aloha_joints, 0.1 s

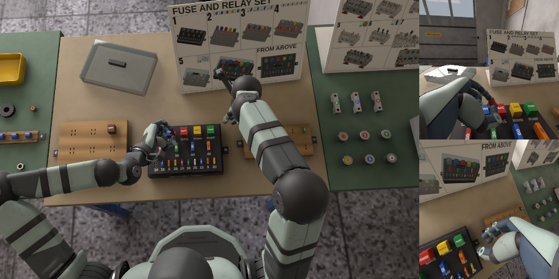R joints 153 3 17 95 22 -57 66, 498 -136 1020, -18 55 -81, 27 -77 -58, 16, tips 12 25 104, 20 53 105, 5 53 105, -9 34 56. L joints 118 41 67 133 42 39 27, 482 29 975, 23 -73 -64, -95 -30 0, 8, tips 14 -24 91, 15 -51 92, 5 -38 53, -8 -36 47. Torso joints 660. Base. Camera 159 -68 1897, 31 -1 -95, -4 -100 -1
[2.064, 0.718, 1.175, 2.326, 0.729, 0.672, 0.471, 0.09, 0.014, -0.024, 0.091, 0.015, -0.051, 0.092, 0.005, -0.038, 0.053, -0.008, -0.036, 0.047, 2.672, 0.053, 0.292, 1.652, 0.376, -0.997, 1.160, 0.19, 0.012, 0.025, 0.104, 0.020, 0.053, 0.105, 0.005, 0.053, 0.105, -0.009, 0.034, 0.056, 0.660, 0.000, 0.000, 0.000]

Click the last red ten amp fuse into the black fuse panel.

[2.064, 0.695, 1.176, 2.307, 0.736, 0.672, 0.484, 0.00, 0.014, -0.029, 0.089, 0.016, -0.045, 0.089, 0.005, -0.038, 0.053, -0.008, -0.036, 0.047, 2.672, 0.053, 0.292, 1.652, 0.376, -0.997, 1.160, 0.20, 0.012, 0.025, 0.104, 0.020, 0.053, 0.105, 0.005, 0.053, 0.105, -0.009, 0.034, 0.056, 0.660, 0.000, 0.000, 0.000]
